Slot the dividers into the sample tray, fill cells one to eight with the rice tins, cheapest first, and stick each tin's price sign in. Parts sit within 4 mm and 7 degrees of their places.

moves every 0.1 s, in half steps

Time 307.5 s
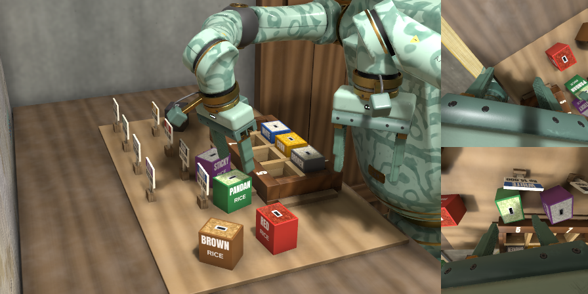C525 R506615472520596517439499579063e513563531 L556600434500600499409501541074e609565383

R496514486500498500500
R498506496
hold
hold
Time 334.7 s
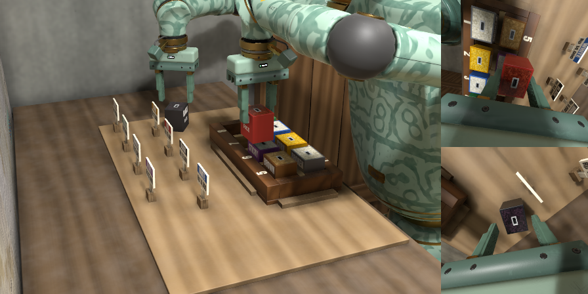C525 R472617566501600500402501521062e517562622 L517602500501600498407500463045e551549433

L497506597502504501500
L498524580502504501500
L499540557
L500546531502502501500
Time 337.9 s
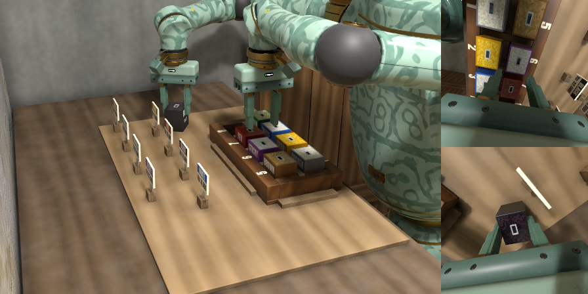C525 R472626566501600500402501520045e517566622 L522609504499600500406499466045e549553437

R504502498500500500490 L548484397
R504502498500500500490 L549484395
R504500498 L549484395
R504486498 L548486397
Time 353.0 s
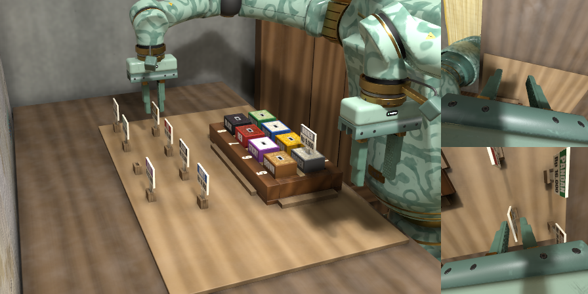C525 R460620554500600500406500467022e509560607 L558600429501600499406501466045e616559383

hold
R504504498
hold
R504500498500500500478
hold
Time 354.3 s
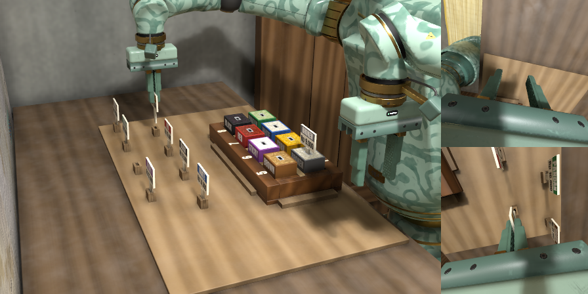C525 R461611553500600500406500467003e509556607 L558600429501600499406501466045e616559383

R555440466
R577462452
R592482444
R598492439
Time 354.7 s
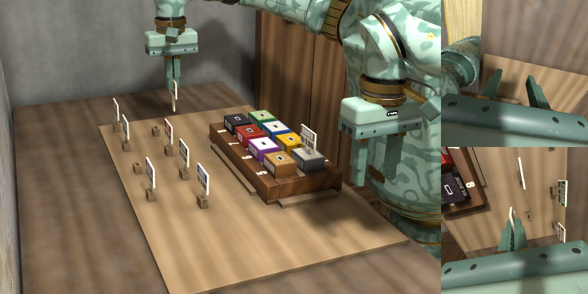C525 R475602545500600500406500467003e510552607 L558600429501600499406501466045e616559383

R600496438
R598496439
R598496439
R600498438500498497500
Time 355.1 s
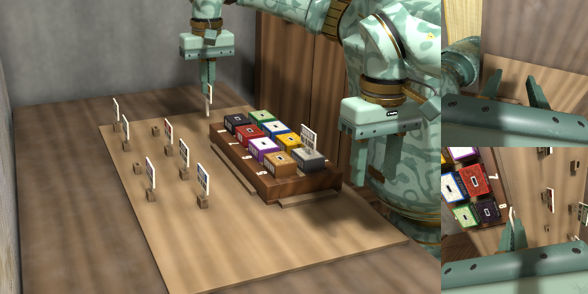C525 R495601533500600500406500467003e508551602 L558600429501600499406501466045e616559383

R597498438
R598498436
R597496438
R600496438
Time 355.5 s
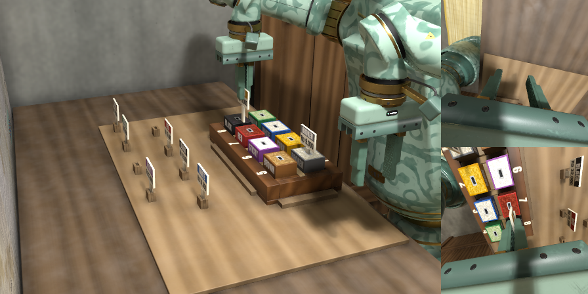C525 R514600521500600501406501466003e504550589 L558600429501600499406501466045e616559383

R597498438
R592502441
R575510451
R555520466
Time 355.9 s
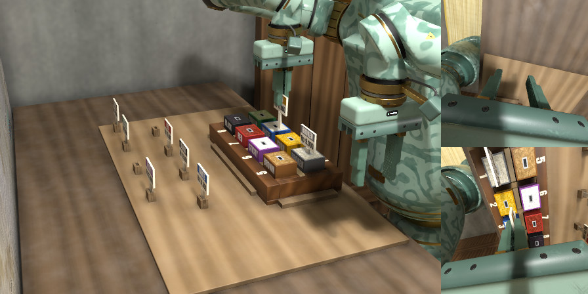C525 R532600510500600501406501466003e503550571 L558600429501600499406501466045e616558383

R534522479
R515512489
hold
hold
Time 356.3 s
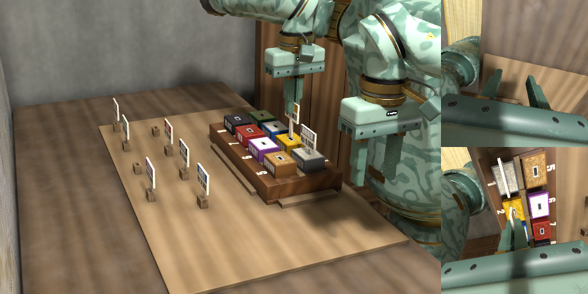C525 R536602508501600500406501466003e502552567 L558600429501600499406501466045e616559383

hold
R504502498
R504504498499498502500e495516527
R504510498
R504514498
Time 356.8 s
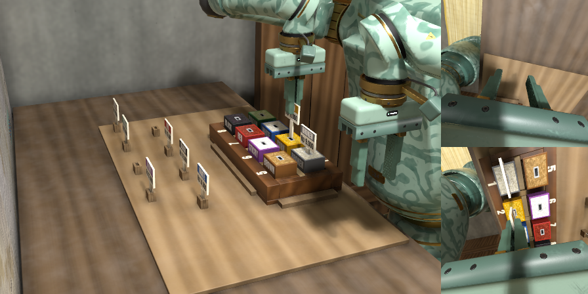C525 R537603508501600500406501465003e502553567 L558600429501600499406501466045e616559383

R503516497
R504518498
R504524498
R503528497
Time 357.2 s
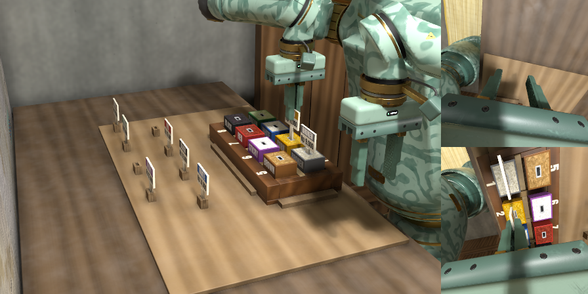C525 R537607508501600500406500465003e502556567 L558600429501600499406501466045e616559383

R501524498
R503518497
R503510497
hold
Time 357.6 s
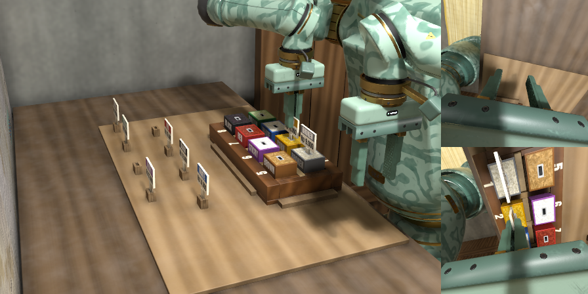C525 R537610508501600500406500465003e501558567 L558600429501600499406501466045e616559383

hold
R503504497500500500514
hold
hold
hold
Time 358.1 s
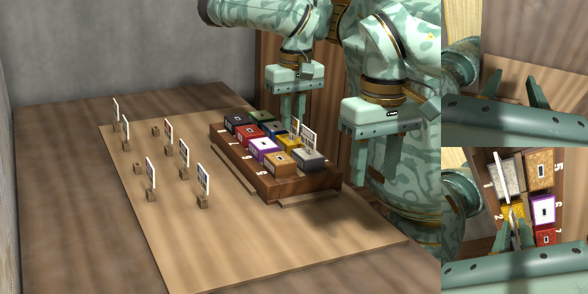C525 R537611508501600500406501465017e501558567 L558600429501600499406501466045e616559383

R503490500
R503474500
R498460493
R489454483
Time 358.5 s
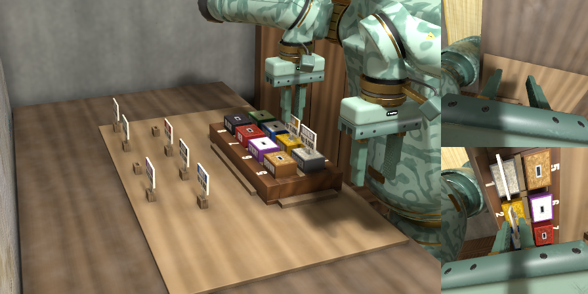C525 R536606508501600500406500465017e502555567 L558600429501600499406501466045e616559383

R469464469500500500505
R446484449
R429502438
R423512433
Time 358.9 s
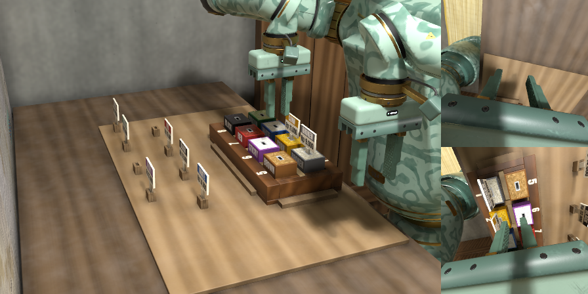C525 R526601498501600500406501465022e503551563 L558600429501600499406501466045e616559383

R422516431
R420518430
R422518431500502503500
R423518430
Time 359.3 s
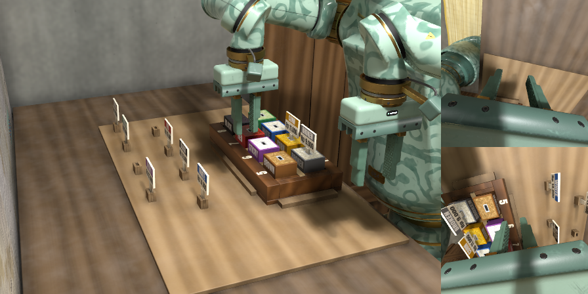C525 R509605484501600501406501466022e505551553 L558600429501600499406501466045e616559383

R426518432
R429522438
R443526449
R460530464
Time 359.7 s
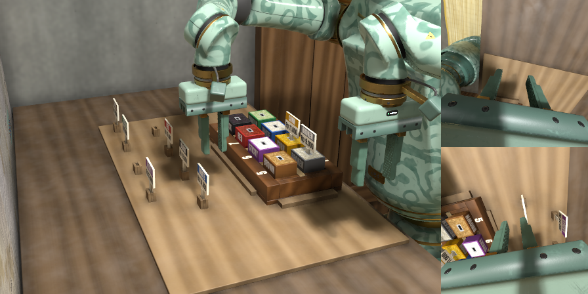C525 R495609472501600501406501466022e509554541 L558600429501600499406501466045e616559383

R478526479
hold
hold
hold
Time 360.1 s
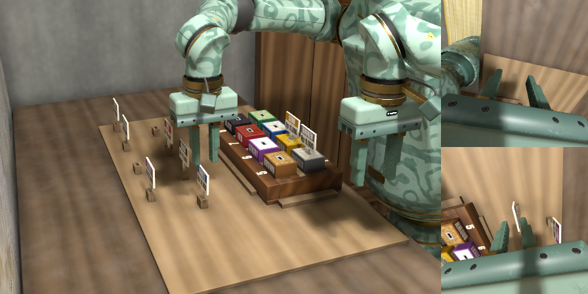C525 R492612470500600500406500466022e510556538 L558600429501600499406501466045e616559383

R501514498
R501526498
R500536500
R500538500
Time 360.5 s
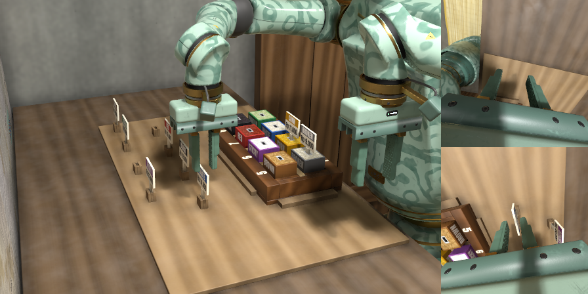C525 R492616470500600500406500466022e509558538 L558600429501600499406501466045e616559383

R503534500
R504526498
hold
R501506498
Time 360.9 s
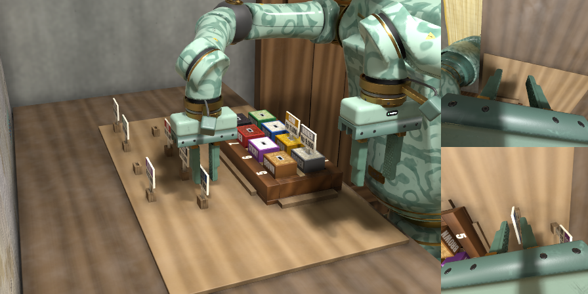C525 R492622470500600500406500466022e509561538 L558600429501600499406501466045e616559383

hold
R501500498500502500478
hold
R504500498500500500500
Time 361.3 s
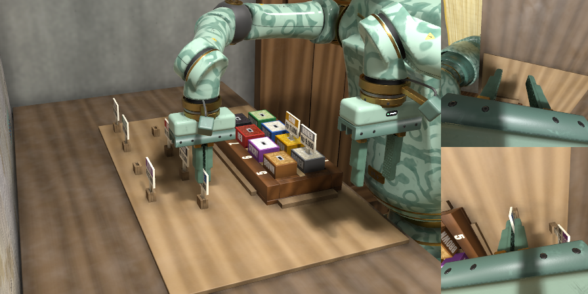C525 R491621470499600500406499467003e509561538 L558600429501600499406501466045e616559383

hold
R508492499
R508478499
R510460501
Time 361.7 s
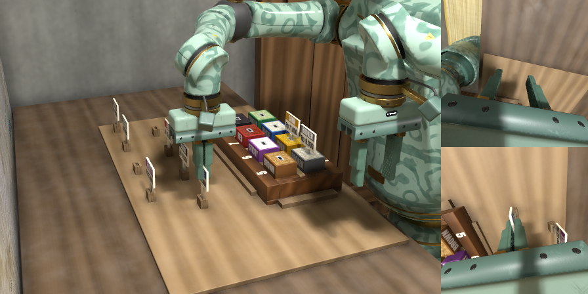C525 R491619470499600500406499467003e509560538 L558600429501600499406501466045e616559383

R512452502
R518442513e492476528
R524434528
R538440551
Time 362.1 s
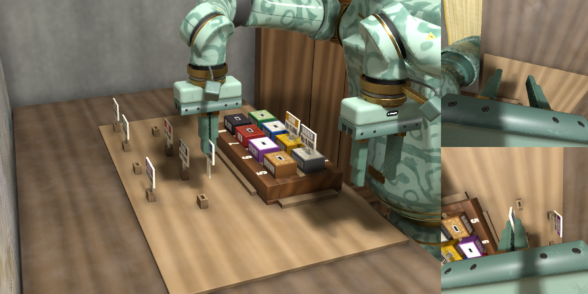C525 R494606474499600500406499467003e509554542 L558600429501600500406501466045e616559383

R554460572
R566480587
R567490591
R569494592
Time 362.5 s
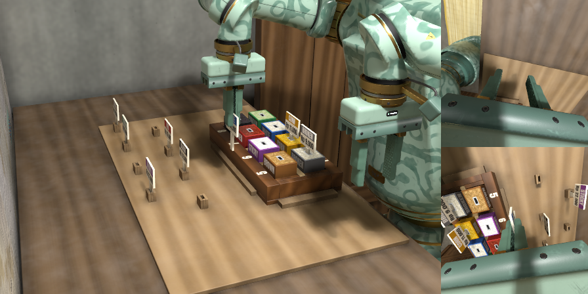C525 R507602492499600499406499467003e504549559 L558600429501600500406501466045e616559383

R569494592
R569494592
R570494591503498497500
R567496588e504516595
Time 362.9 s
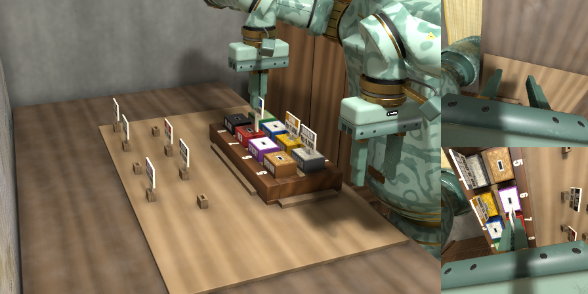C525 R520600511500600499406500466003e503549576 L558600429501600500406501466045e616559383

R565500584
R556508570
R541520550
R525520526
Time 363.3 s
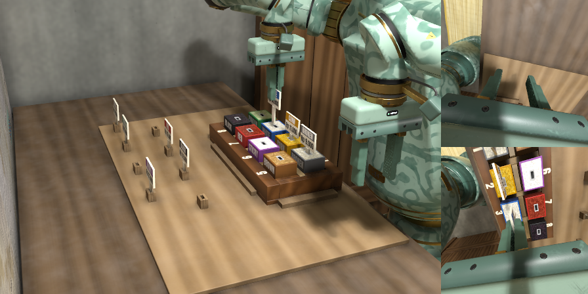C525 R529602525501600500406501466003e504552588 L558600429501600500406501466045e616559383

R512512510
hold
R504502498
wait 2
R505502497
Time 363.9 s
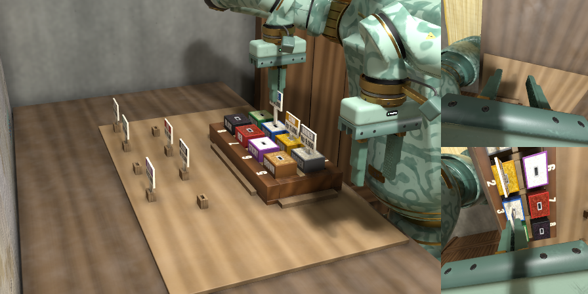C525 R530603526501600500406501466003e504553589 L558600429501600499406501466045e616558383

R505504497502502501500
R505510497
R503516497
R503518497
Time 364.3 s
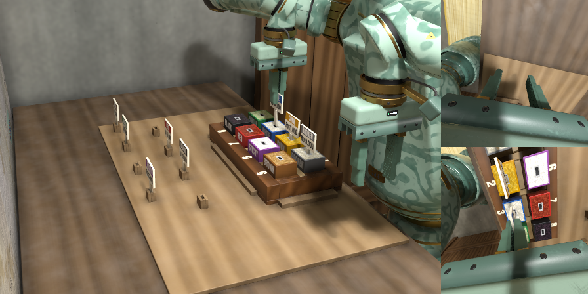C525 R530604525501600501406501467003e503554588 L558600429501600499406501466045e616558383

R504520498
R504524498
R503526497
R503522497
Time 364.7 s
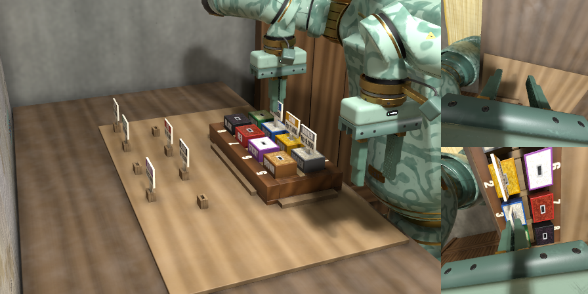C525 R530609525501600501406501467003e503556588 L558600429501600499406501466045e616558383

R504514498
hold
R503502497
hold
hold
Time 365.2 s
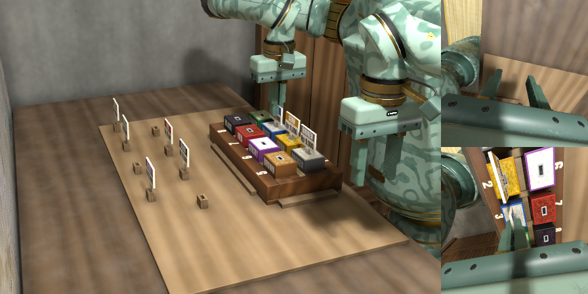C525 R530611525501600501406501467003e502557588 L558600429501600499406501466045e616558383

R503502497500500500514
hold
hold
hold
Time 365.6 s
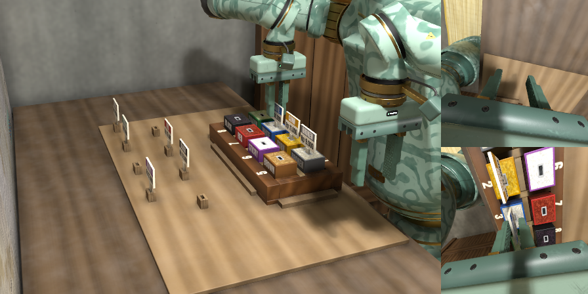C525 R530611525501600501406501467017e502558588 L558600429501600499406501466045e616558383

R504490498
R504472498
R498454499
R487444500502500501500
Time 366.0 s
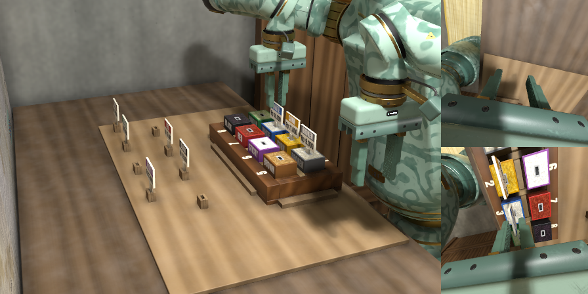C525 R530604525501600501406501467017e503554588 L558600429501600499406501466045e616558383

R459452502503500503505
R425474505507500504500
R401496508510500503500
R393510509510500503500
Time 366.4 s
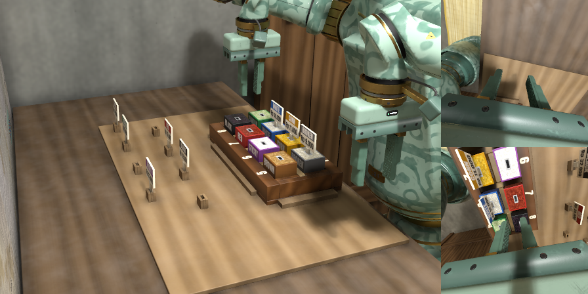C525 R513599527499600506406501467022e505549592 L558600429501600499406501466045e616558383

R393514509509500505500
R393514509509500505500
R391514508510500506500
R391516508510500506500
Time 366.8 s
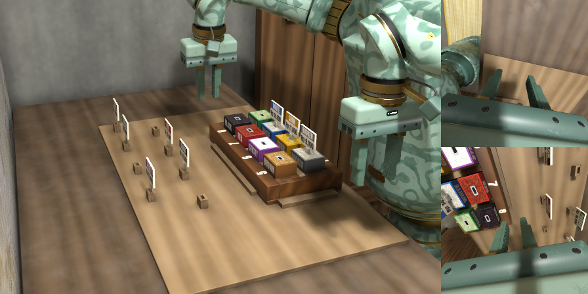C525 R490602529497599512406501467022e506547591 L558600429501600499406501466045e616558383

R390516509509500508500
R392516511508500506500
R392514511509500505500
R393514509509498505500
